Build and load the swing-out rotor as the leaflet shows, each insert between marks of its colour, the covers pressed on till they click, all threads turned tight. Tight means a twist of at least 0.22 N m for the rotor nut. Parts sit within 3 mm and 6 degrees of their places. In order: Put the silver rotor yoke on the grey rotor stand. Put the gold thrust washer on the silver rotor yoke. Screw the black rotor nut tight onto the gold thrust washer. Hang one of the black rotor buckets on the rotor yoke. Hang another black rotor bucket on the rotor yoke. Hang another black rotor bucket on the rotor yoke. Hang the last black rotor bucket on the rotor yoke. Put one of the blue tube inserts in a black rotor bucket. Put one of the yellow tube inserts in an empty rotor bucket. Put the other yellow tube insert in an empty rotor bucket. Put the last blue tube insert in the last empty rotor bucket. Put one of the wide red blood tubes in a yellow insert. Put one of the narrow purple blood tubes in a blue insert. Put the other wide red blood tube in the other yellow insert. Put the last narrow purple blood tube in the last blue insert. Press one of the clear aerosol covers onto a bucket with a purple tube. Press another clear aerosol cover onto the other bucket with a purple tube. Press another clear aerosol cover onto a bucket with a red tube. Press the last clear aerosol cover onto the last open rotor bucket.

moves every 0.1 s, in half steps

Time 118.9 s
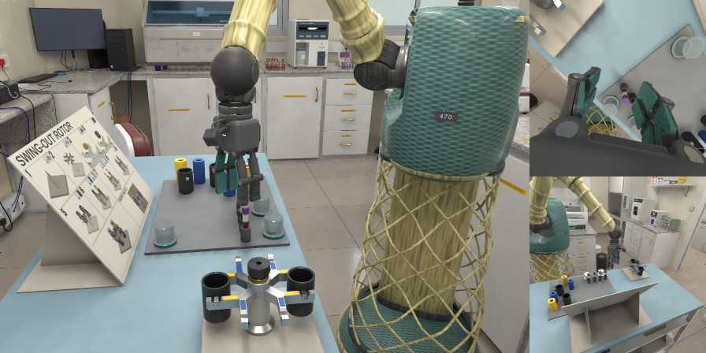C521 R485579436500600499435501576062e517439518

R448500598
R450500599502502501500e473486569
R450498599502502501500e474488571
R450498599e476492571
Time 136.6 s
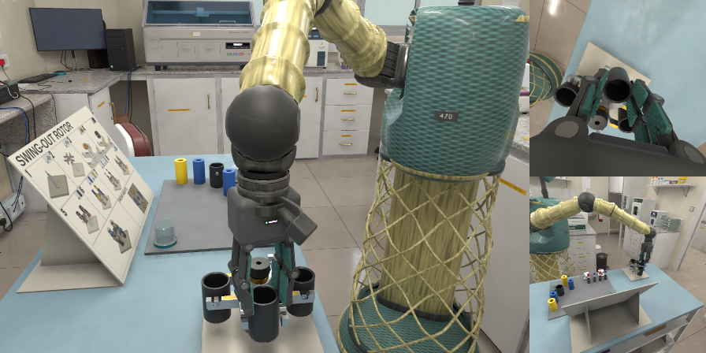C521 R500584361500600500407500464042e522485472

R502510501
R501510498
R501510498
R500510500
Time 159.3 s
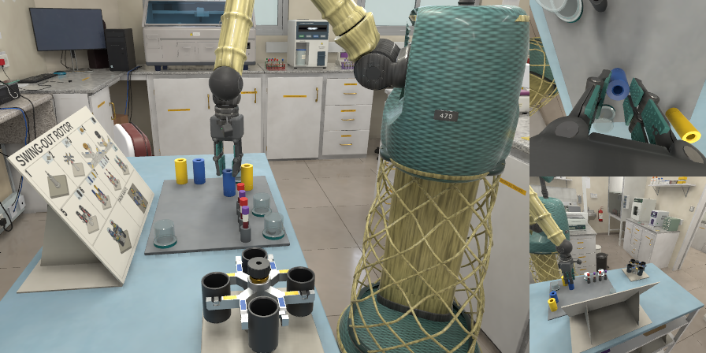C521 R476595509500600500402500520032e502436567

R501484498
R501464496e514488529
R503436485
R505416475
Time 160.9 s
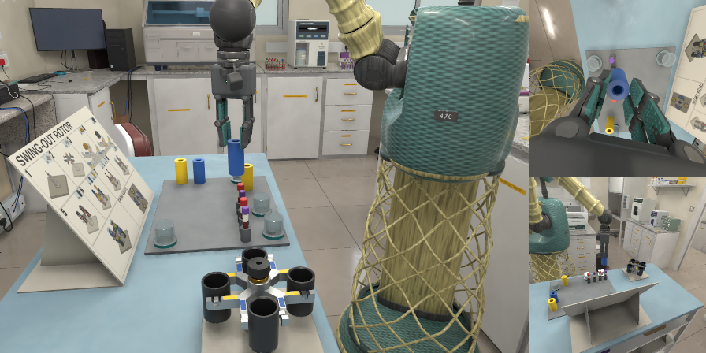C521 R486556448500600501402500520032e516429544

R517500389
R517502389
R517502389
R517500389e508534416
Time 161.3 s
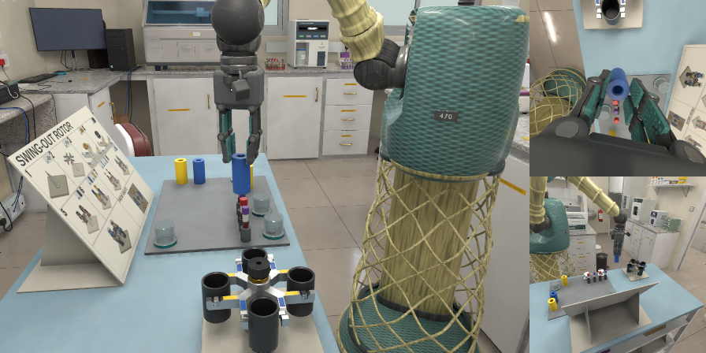C521 R490556424500600501402500520032e518435524

R517500389e509538419
R516502390e514540418
R517502389e517544417
R518500387e520548417
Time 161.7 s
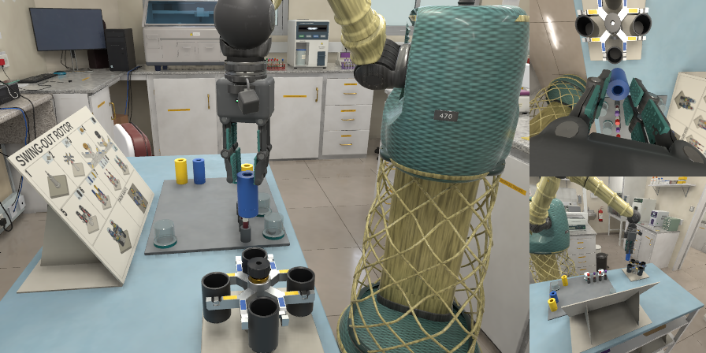C521 R494556400500600501402500520032e521444506

R517500389e523554416
R517502389e523558416
R516508390e523566416
R517518393e524574417
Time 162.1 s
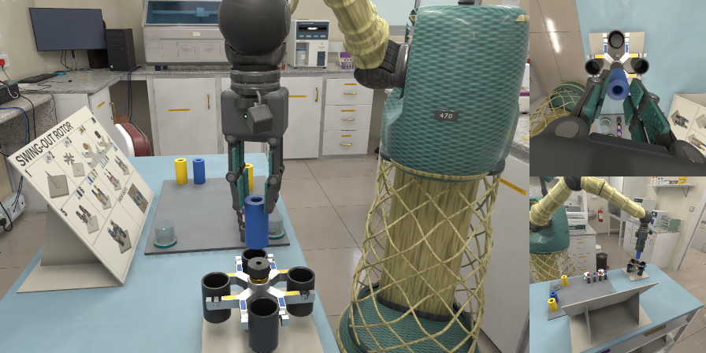C521 R498557376500600501402500520032e526457487

R514536404e523580424
R510548420e519578433
R506548451e509556458
R503538478
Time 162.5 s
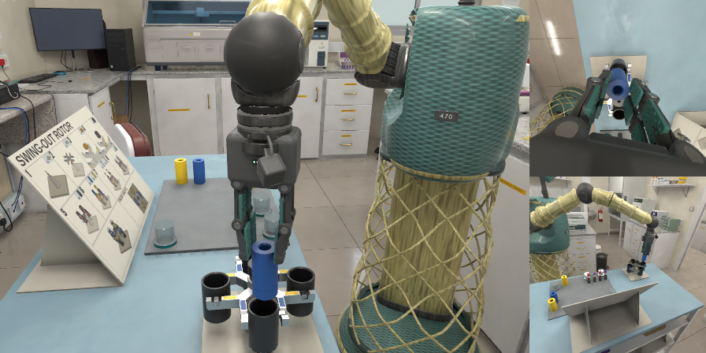C521 R500566361500600501402500520032e530473473

R498520496
hold
hold
hold
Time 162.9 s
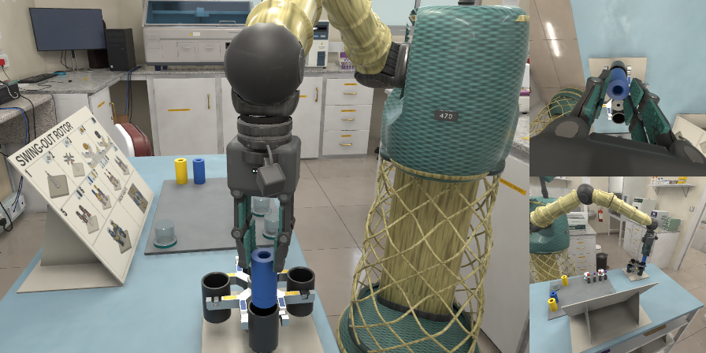C521 R500568361500600500402500520032e530474472

R500506500
R498512499
R498516499
R500516500
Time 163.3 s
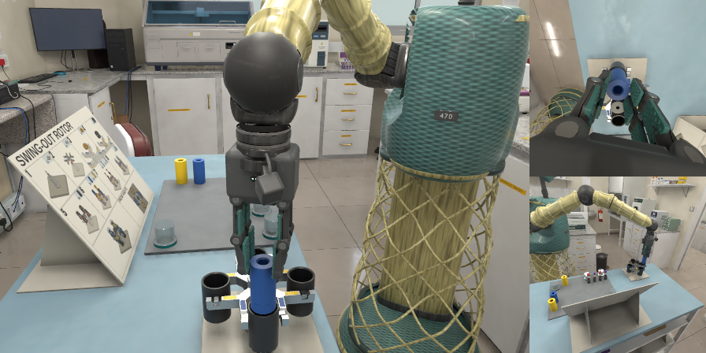C521 R500571361500600500402500520032e530476471

R502518501
R502518501
R500520500
R500524500
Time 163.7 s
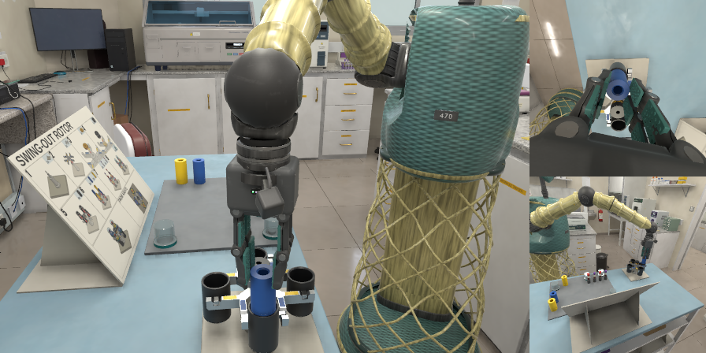C521 R500575361500600500402500520032e530477471

R502528501
R502530501
R502530501
R502526501
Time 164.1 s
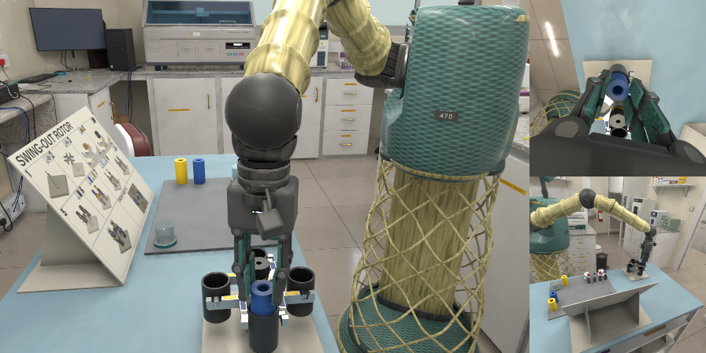C521 R500582361500600500402500520032e529480469

R501522503
R501518503
R502514501
R501512498
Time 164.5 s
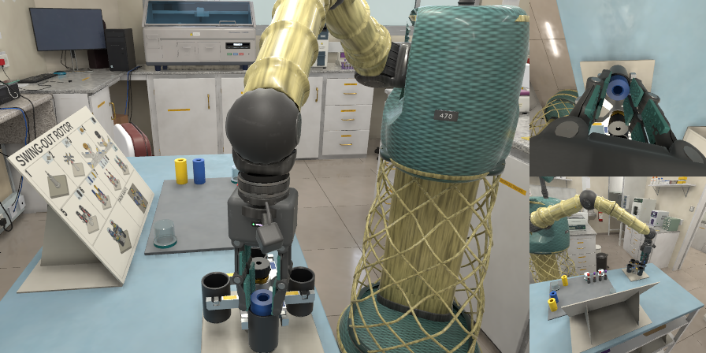C521 R500585362500600500402500520032e529482469

hold
hold
R502500501
hold
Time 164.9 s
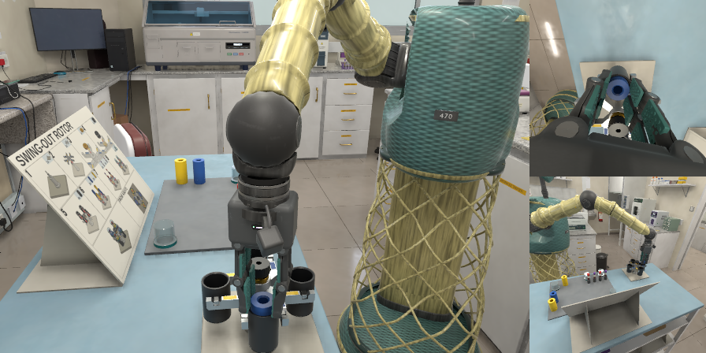C521 R500586361500600500402500520032e529482469

R502500501500500500511
hold
hold
R500498500
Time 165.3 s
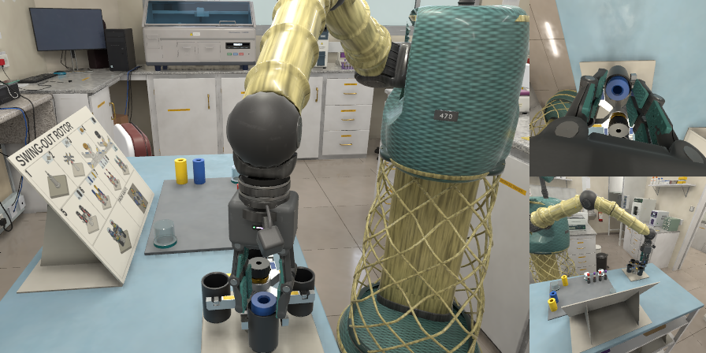C521 R500586361500600500402500520043e529482469

R500496500
R500484500
R501466503
R499448523
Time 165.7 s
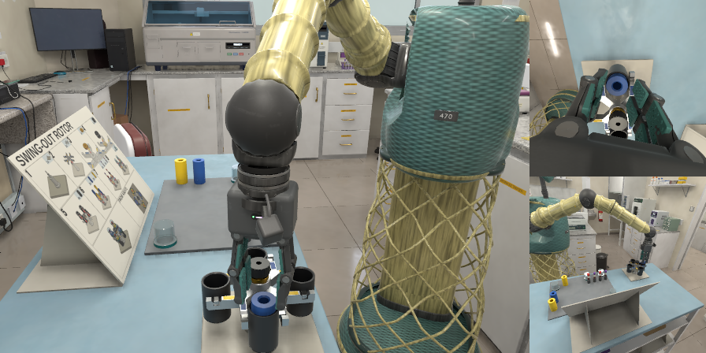C521 R500581362500600500402500520043e529480469

R497438551500500500510
R495444579
R493460599e475414577
R491480610
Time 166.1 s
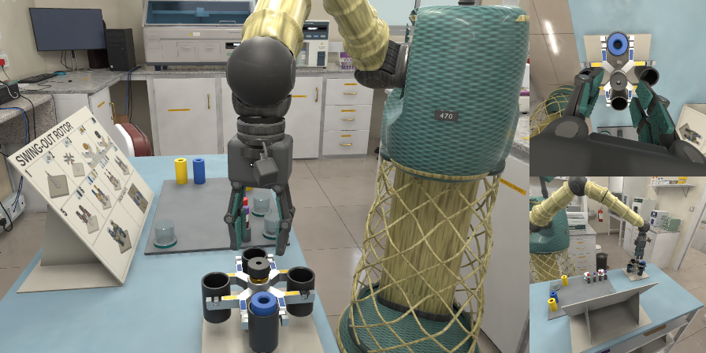C521 R499571380499600499402500520053e526463482

R492490613
R494496612
R494498612
R493500614
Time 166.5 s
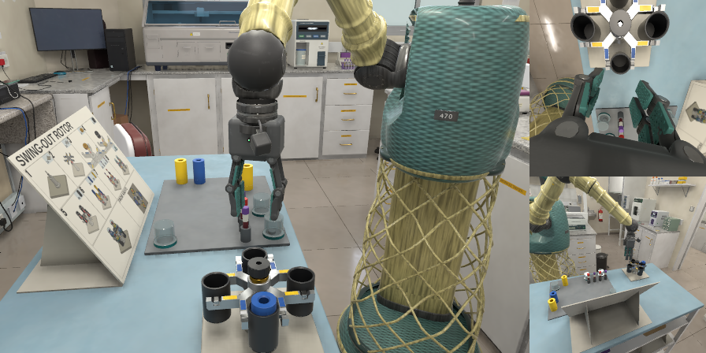C521 R497571404499600499402500520053e522448499

R490500614
R492500613e482458580
R493498611e482462580
R493500614
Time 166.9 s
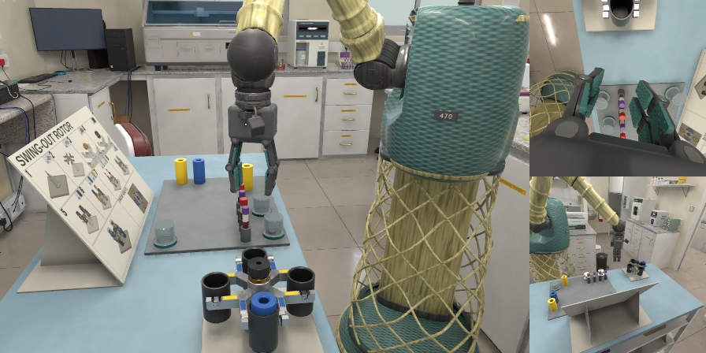C521 R495571428500600499402500520053e518439517

R493500614
R492500613
R492498613
R493498611
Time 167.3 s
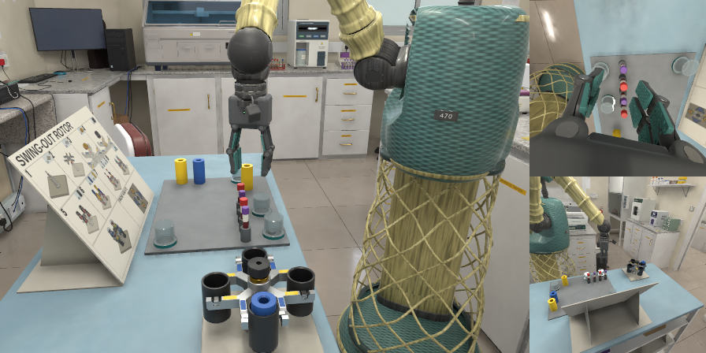C521 R493571452500600499402500520053e517431534

R493498611e497478583
R493500611e497480583
R493502614e500480582
R492504613e505482578
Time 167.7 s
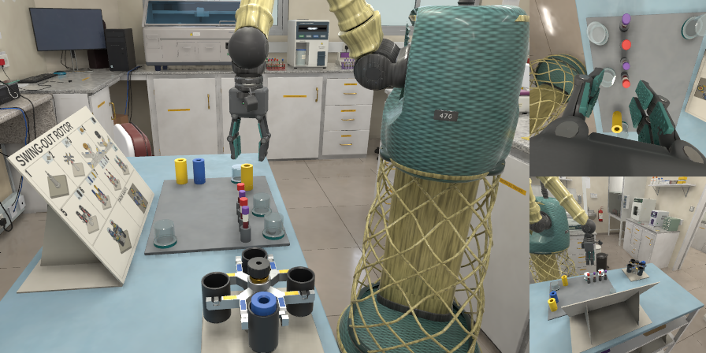C521 R491571477500600499402500520053e517426552

R492508613e507486575
R493512611e505490571
R491518610e506492567
R492528608e504496555
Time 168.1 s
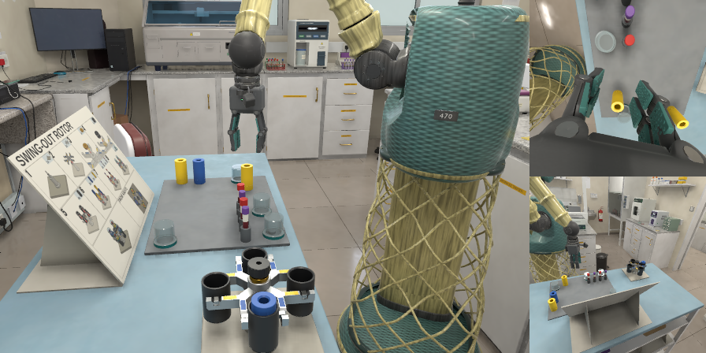C521 R490575500500600499402500520053e517424569

R493536604e504498541
R493546592
R493552575e496502488
R495548547e499502456
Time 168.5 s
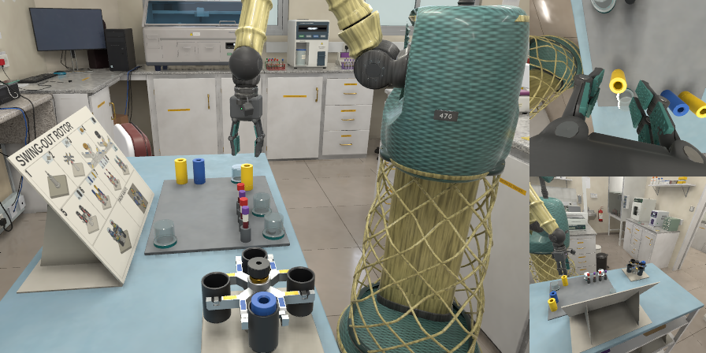C521 R488585519500600499402500520053e517424575

R499538523
R500520507
hold
hold
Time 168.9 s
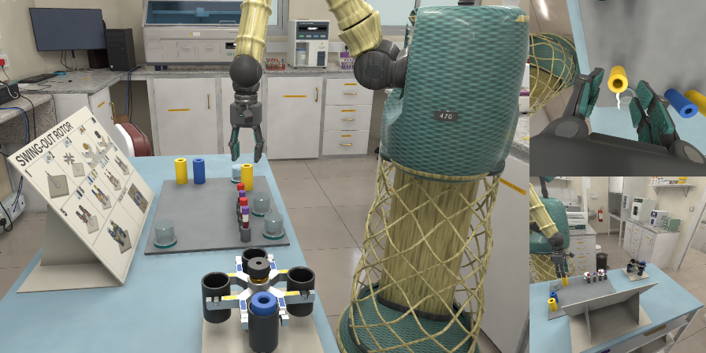C521 R488589520500600500402500520053e516425569

hold
R501500498
hold
hold
hold
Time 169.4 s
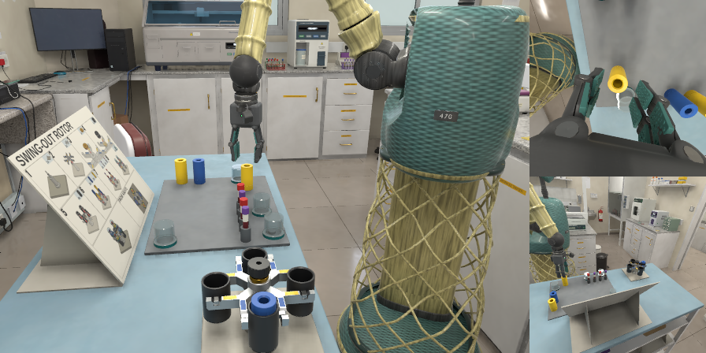C521 R488589520500600500402500520053e516425569

R501500498
hold
hold
hold
R501508498
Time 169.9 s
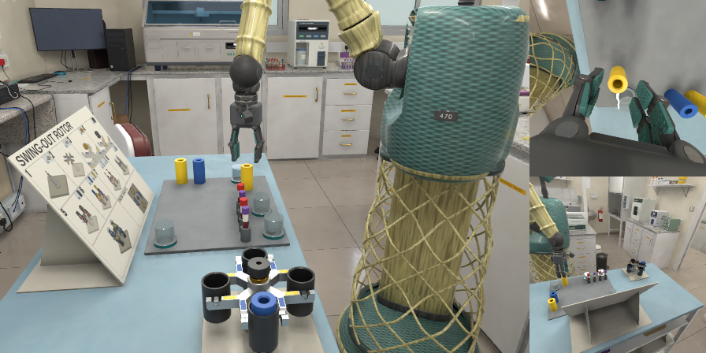C521 R488589520500600500402500520053e516425569

R501518498
R501524498
R500524500
R500520500
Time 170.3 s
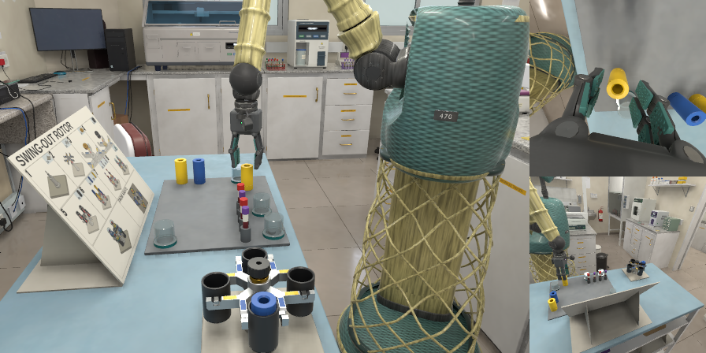C521 R488594520500600500402500520053e513427564

R500514500
hold
hold
R503498499500500500460
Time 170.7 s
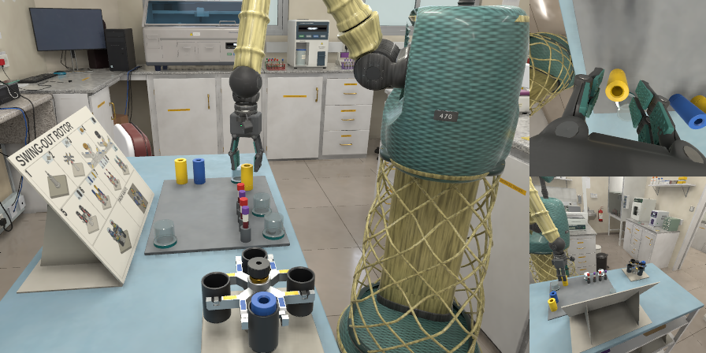C521 R488596520500600500402500520052e512428562

R503498499500500500460
R501500498500500500460
R500500500500500500490
R500500500500500500490
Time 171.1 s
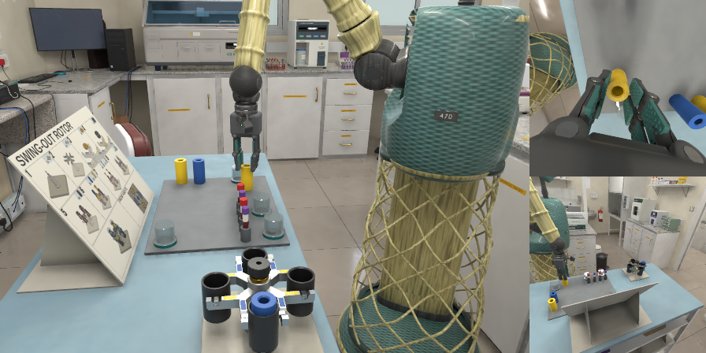C521 R488595520500600500402500520031e512428562

R500500500500500500490
hold
hold
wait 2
R501484498
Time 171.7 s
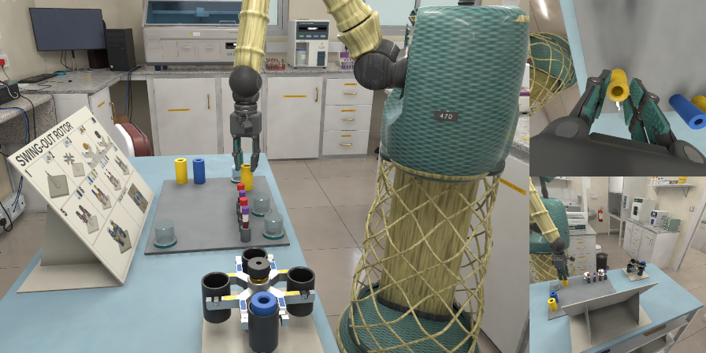C521 R488595520500600500402500520031e512428562

R502466494
R505442482
R507426464
R512422443
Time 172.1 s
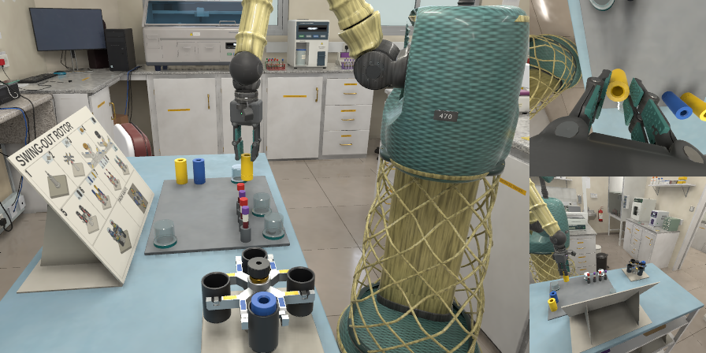C521 R488584516500600500402500520031e518423569

R514428425e525482512
R515438414
R518450406
R518462401
